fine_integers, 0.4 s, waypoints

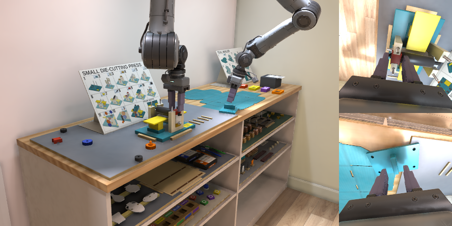R 141 -394 912, 20 14 -97, -31 95 7, 38. L 145 55 968, 0 -1 -100, 100 -1 0, 33. Base. Camera -578 988 1307, 60 -74 -30, -78 -63 0
14117,-39360,91247,-4543,28802,1510,3814,14494,5500,96761,22288,22119,-98,3335,0,0,0

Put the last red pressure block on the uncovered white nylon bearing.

14117,-39358,91248,-4543,28803,1510,3814,15877,7106,99342,20717,23575,-93,4035,-1,4,0
